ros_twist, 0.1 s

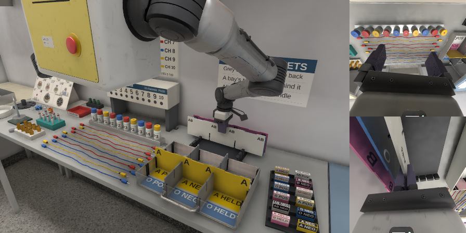R 541 -118 101, 0 0 -100, -100 -5 0, 4. L 393 369 310, 6 -6 -100, -6 -100 5, 94. Base. Camera -354 -528 609, 72 56 -41, 61 -79 -1

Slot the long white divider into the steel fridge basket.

right_twist: {linear: {x: -0.080, y: -0.015, z: 0.164}, angular: {x: -0.05, y: 0.00, z: 0.03}}
right_gripper: {position: 0.000}
left_twist: {linear: {x: 0.000, y: 0.000, z: 0.000}, angular: {x: 0.00, y: 0.00, z: 0.00}}
left_gripper: {position: 0.094}
cmd_vel: {linear: {x: 0.000, y: 0.000}, angular: {z: 0.00}}
